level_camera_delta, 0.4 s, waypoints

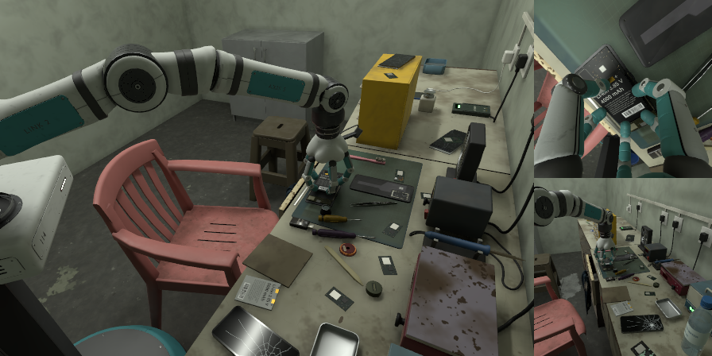R 129 526 722, 3 100 5, -45 6 -89, 66, tips 0 -44 147, 33 -11 146, 20 34 146, -19 34 146, -34 -11 146. Camera 560, -4 57 82, 100 6 0

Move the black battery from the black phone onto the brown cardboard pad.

R485466474504503487485t500515496i486505494m493483494r506484494l515505494
